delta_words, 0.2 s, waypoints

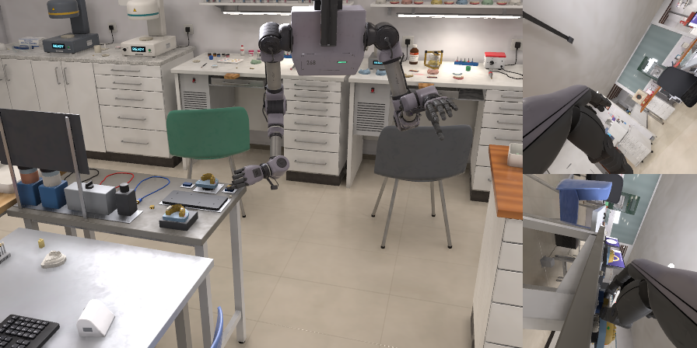R -151 937 2009, -93 34 13, -23 -29 -93, 5, tips 15 31 125, 21 59 127, 5 43 74, -11 40 66, -27 38 59. L 557 582 1647, 14 57 -81, 29 76 59, 96, tips 15 12 123, 26 -105 124, 5 -106 125, -16 -106 122, -40 -102 103. Base. Camera 958, -1 40 91, 100 3 0

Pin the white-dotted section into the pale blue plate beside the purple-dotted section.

R down 1 close 5t501510498i499493498m500500497r500500497l500500498 L right 1m500500500 B500500500
